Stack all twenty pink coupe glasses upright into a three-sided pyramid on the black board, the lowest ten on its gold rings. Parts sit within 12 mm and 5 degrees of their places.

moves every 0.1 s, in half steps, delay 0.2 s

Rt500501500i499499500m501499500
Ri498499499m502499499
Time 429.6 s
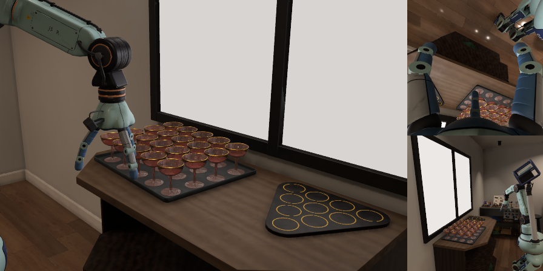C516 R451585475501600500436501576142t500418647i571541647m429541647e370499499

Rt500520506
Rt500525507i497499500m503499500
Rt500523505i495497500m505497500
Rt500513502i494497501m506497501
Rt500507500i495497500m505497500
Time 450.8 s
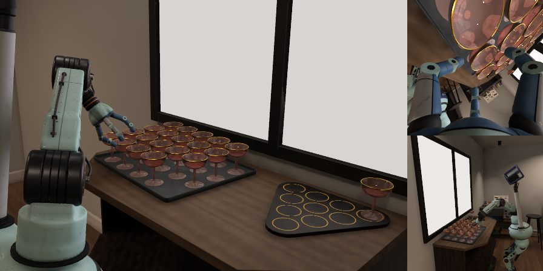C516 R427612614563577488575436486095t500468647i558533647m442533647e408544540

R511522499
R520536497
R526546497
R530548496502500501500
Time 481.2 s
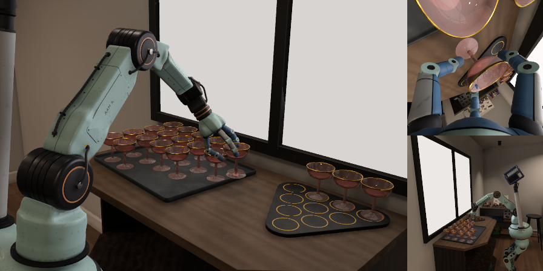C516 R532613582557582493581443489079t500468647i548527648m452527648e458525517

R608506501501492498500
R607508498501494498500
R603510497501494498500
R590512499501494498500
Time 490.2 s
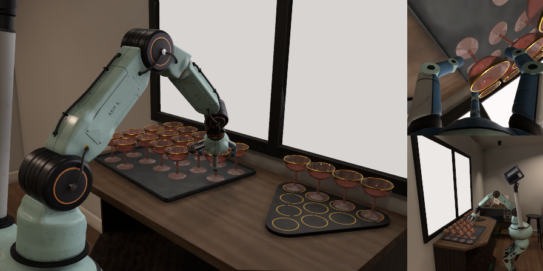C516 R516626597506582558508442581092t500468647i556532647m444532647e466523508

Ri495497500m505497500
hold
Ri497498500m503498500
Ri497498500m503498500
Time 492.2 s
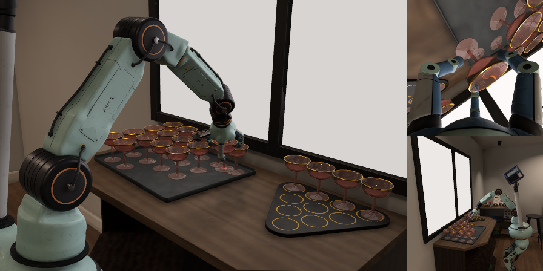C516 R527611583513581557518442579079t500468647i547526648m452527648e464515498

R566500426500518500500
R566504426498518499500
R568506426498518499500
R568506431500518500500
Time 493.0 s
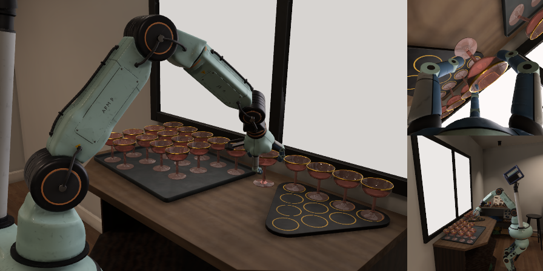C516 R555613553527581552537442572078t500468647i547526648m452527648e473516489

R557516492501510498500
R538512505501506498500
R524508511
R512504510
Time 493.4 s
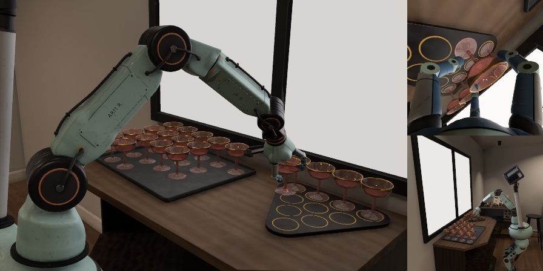C516 R569616549531581549543442569078t500468647i547526648m452527648e480522489

R505502506
hold
R500500500
hold
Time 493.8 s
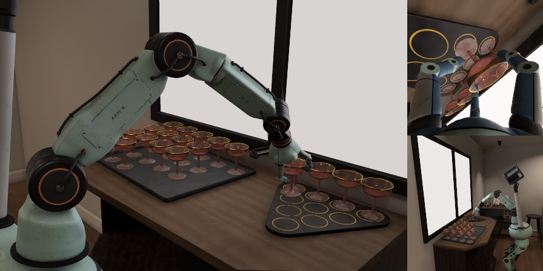C516 R572617550532581549544442568078t500468647i547526648m452527648e482524490

hold
R501502502
R503508505
R504516507
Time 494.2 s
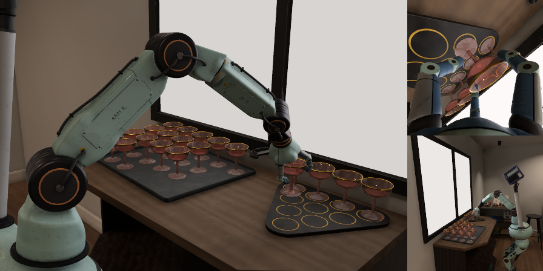C516 R572618551532581549544442568078t500468647i547526648m452527648e482524490

R505522510
R503522509
R504516507
R503512503
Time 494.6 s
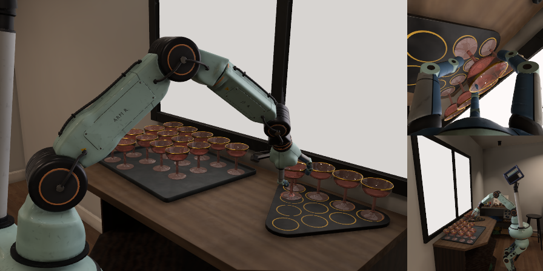C516 R573622553532581549544442568078t500468647i547526648m452527648e484527492

hold
R500502500
hold
hold
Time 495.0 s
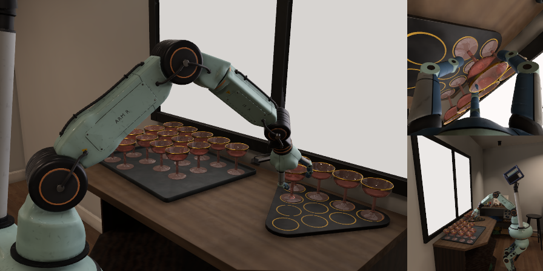C516 R573624553532581549544442568079t500468647i547526648m452527648e485528492

Ri506504500m494504500
hold
Ri506503499m494504499
Ri506503499m494503499
Ri506504499m495503499
hold
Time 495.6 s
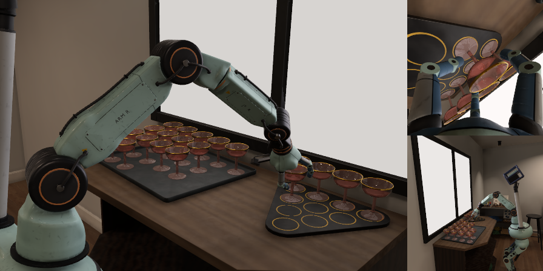C516 R573624553532581549544442568087t500468647i552530648m446531648e485528492

hold
hold
hold
R491494487
R483484474
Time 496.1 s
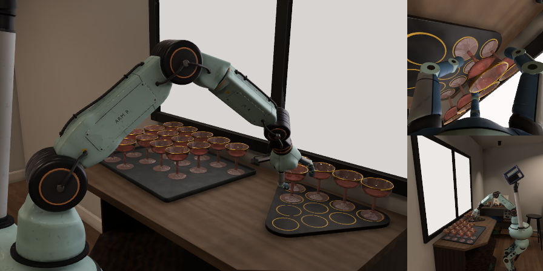C516 R573624553532581549544442568095t500468647i558533647m442534647e485528492

R475460465
R468440466
R460438488502496499500
R454448522502492499500
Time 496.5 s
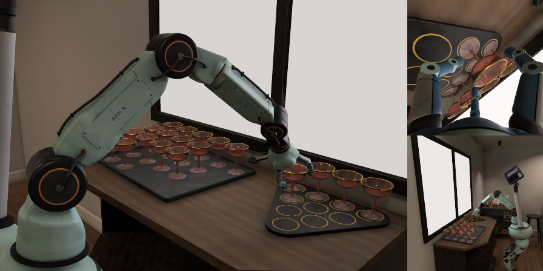C516 R568616546532581549544441568095t500468647i558533647m442534647e479520488

R446462555505486497500
R442472577507482498500
R443484587507482498500
R445490594507482498500
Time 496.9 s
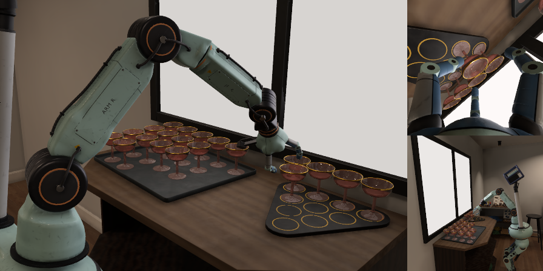C516 R558607554530579554537438569095t500468647i558533647m442534647e471514488

R447494595507482498500
R447498595507480496500
R449502595509480497500
R451506596509480498500
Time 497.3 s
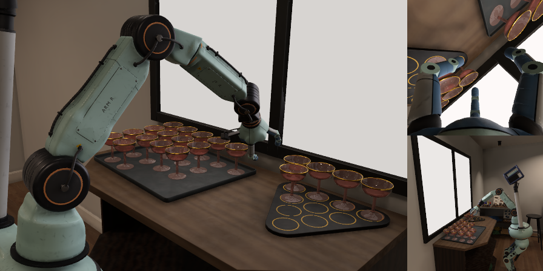C516 R545605575524576561526434571095t500468647i558533647m442534647e468515495

R458514594509482498500
R468524587509484498500
R483528564506490500500
R495524538
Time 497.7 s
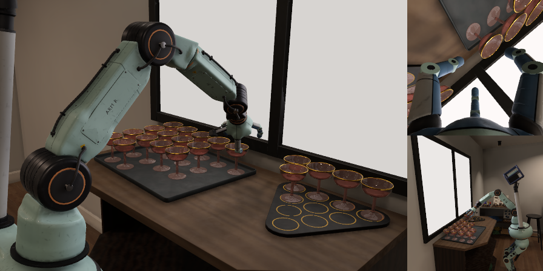C516 R535607596516571568515430570095t500468647i558533647m442534647e469521503

R499514518
R500508506
hold
hold
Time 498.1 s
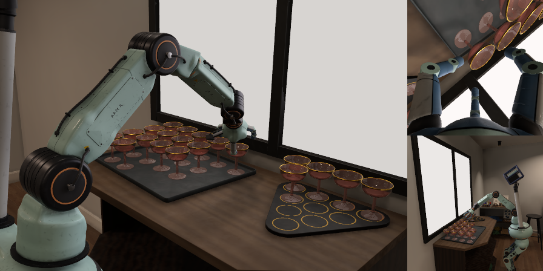C516 R534612604514570570513429569095t500468647i558533647m442534647e471525507

hold
R501508504
R503520511
R505536520
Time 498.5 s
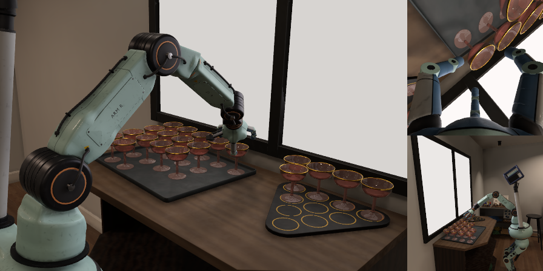C516 R534613604514570570513429569095t500468647i558533647m442534647e471526507

R504548528
R505550533500498500500
R506542531
R505530526
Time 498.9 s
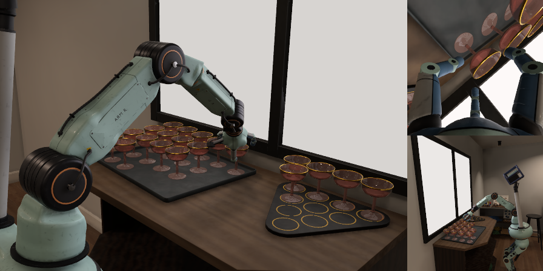C516 R535622610513570570513429569095t500468647i558533647m442534647e474533512

R505518520
R502510513
R500506506
R501500504
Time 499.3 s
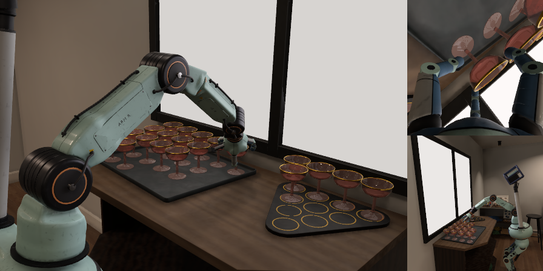C516 R536627614513570570513429569095t500468647i558533647m442534647e476538516

hold
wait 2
Ri494496501m506496501
hold
Ri494496501m506496501
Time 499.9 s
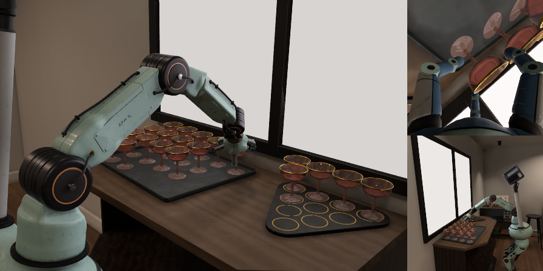C516 R536627615513570570513429569094t500468647i557533647m442533647e476539516

Ri494497501m506497501
Rm505497500
Ri496498500m504498500
Rm503499500
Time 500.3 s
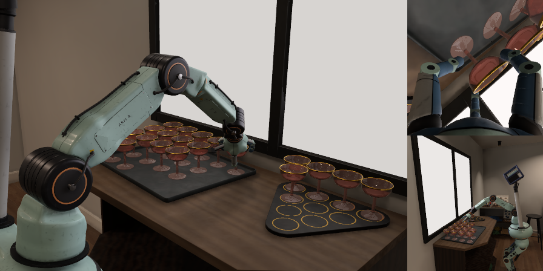C516 R536627615513570570513429569082t500468647i550529648m451528648e476539516

Rm503499500
Ri497499500
Rm504498500
Ri496499500
Rm505498500
Ri495499500
R500494500
R499486498
R500472494
R500462487
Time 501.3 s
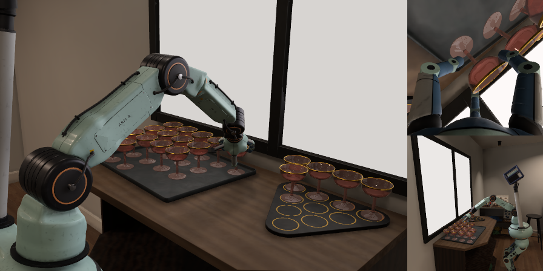C516 R536625615513570570513429569079t500468647i548527648m452526648e476538516

R498456472
R497454453
R500458429500502500500
R503468411
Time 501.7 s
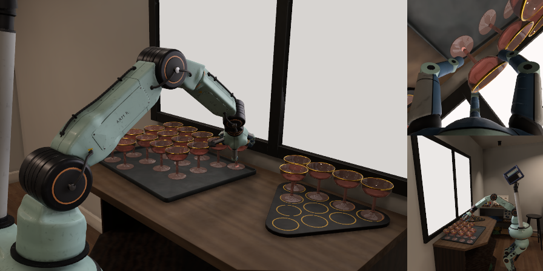C516 R535616609513570570513429569079t500468647i548527648m452526648e473530511

R505476404
R511484399500502500500
R518494397
R526500397498504501500
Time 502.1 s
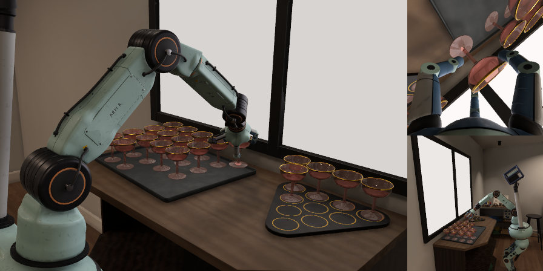C516 R536611591514570570513428568079t500468647i548527648m452526648e470519499

R532504399498504501500
R536508400500504500500
R543506402500504500500
R547504405
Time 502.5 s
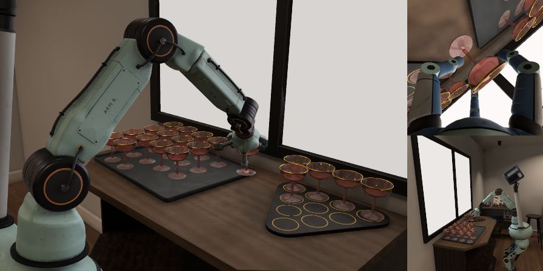C516 R542611568516570570515429568079t500468647i548527648m452526648e471515490

R552504407498504499500
R556502410
R561500414500504500500
R566500419500504500500
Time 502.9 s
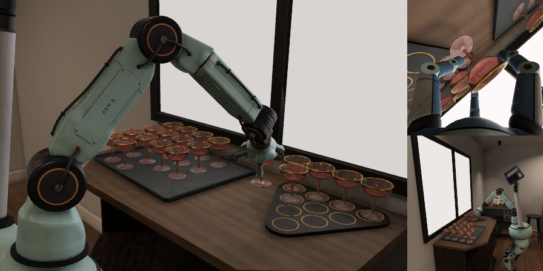C516 R553612548519570569517429568079t500468647i548527648m452526648e476516482

R573504430499504502500
R580506442500504500500
R582512462500504500500
R580518482500504500500
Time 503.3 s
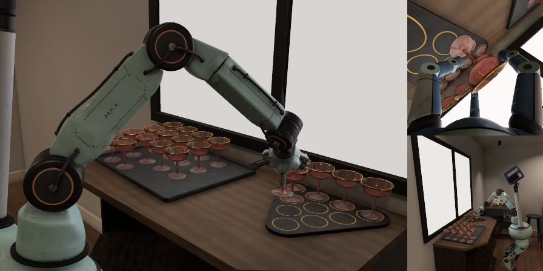C516 R568612531520570568519429568079t500468647i548527648m452526648e485522477

R572520503501504498500
R559520518501504498500
R539516524
R523510521
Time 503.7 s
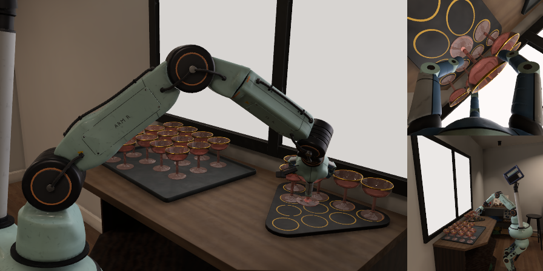C516 R585616528521570568521429567079t500468647i548527648m452526648e496534476

R511504514501502498500
R504502507
hold
hold
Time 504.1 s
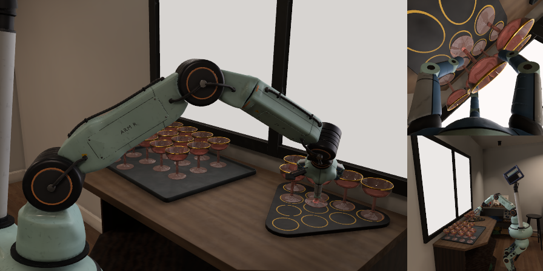C516 R590618532522570568521429567079t500468647i548527648m452526648e498538478

hold
R499502502
R501508504
R503516509
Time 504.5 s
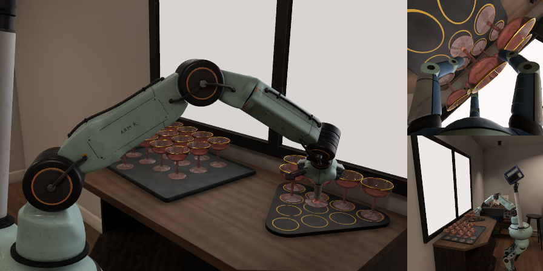C516 R590619532522570568521429567079t500468647i548527648m452526648e498538478

R503520511
R503520509
R502516507
R501512504
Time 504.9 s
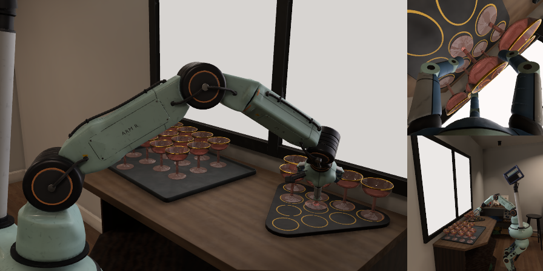C516 R590622534522570568521429567079t500468647i548527648m452526648e499541479

R502508501
hold
hold
R500500500
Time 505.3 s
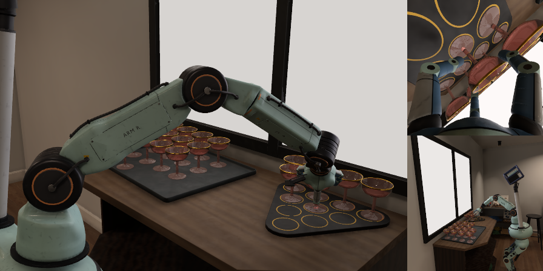C516 R591625535522570568521429567079t500468647i549528648m453526648e500542479

hold
Ri505503500m496502500
Ri506504500m494503500
Ri506504499m494504499
Ri505503499m497502499
Ri502501499m500501499
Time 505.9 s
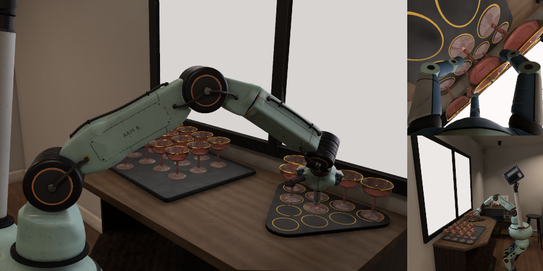C516 R591625535522570568521429567086t500468647i553531648m448529648e500542479

hold
Ri500499499m501500500
Ri499500499
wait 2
R496494486i501500500
R490486472
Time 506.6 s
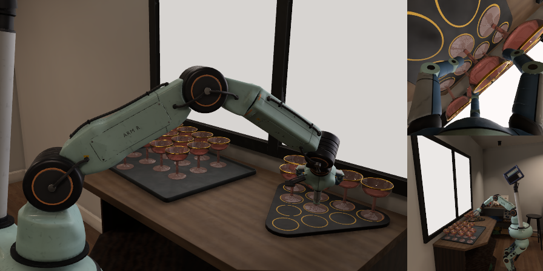C516 R591625535522570568521429567087t500468647i554531646m448530647e500542479

R485464460
R479444458
R461440476500498500500
R441450501500496500500
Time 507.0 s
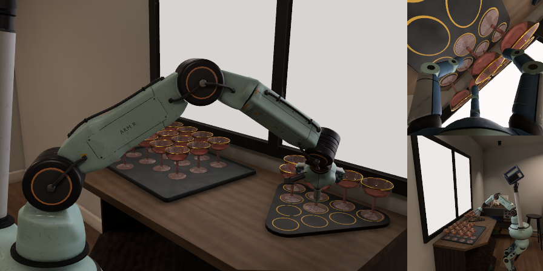C516 R586616526523570568521429567087t500468647i555531646m448530647e496534476

R424460524502494501500
R413472539502492501500
R409482548499492502500
R408490552498490501500
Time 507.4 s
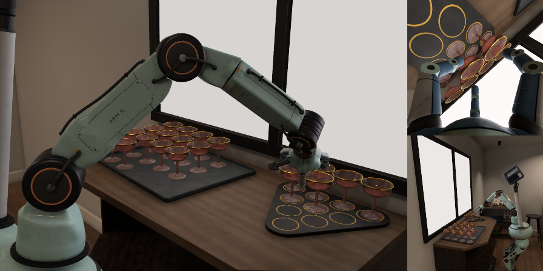C516 R572608531521569569518428567087t500468647i555531646m448530647e484521477

R407494554498490501500
R409496554499492502500
R408498556499492502500
R408500556500490500500
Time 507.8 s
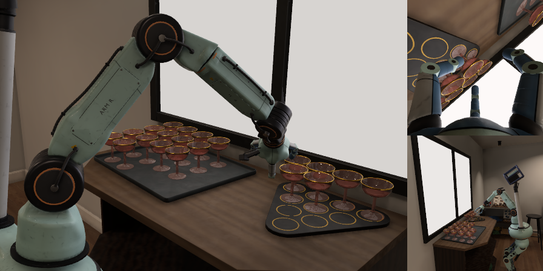C516 R551607543516570570515428568087t500468647i555531646m448530647e472513480

R411498555500492500500
R409496554499492502500
R407496554499492502500
R409496553502492501500
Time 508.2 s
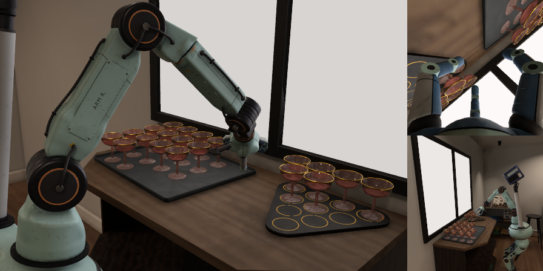C516 R531606555512570570511429569087t500468647i555531646m448530647e462508483

R409496553502490501500
R408496552502490501500
R409496554502492501500
R411498555502492501500
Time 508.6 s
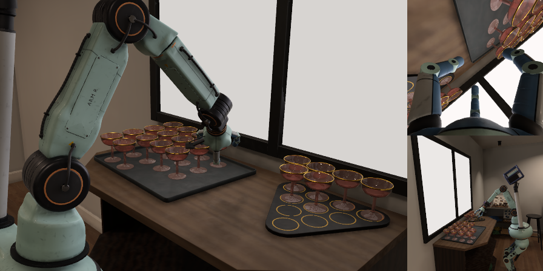C516 R508605568507569572506428569087t500468647i555531646m448530647e453504484

R412502557502492501500
R414508560500492500500
R422516560498492501500
R434522560498494501500
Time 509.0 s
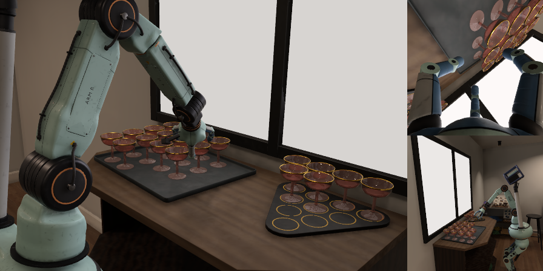C516 R489606581504569572502428569087t500468647i555531646m448530647e448503486

R457524548498496499500
R478522533
R491516516
R498506506
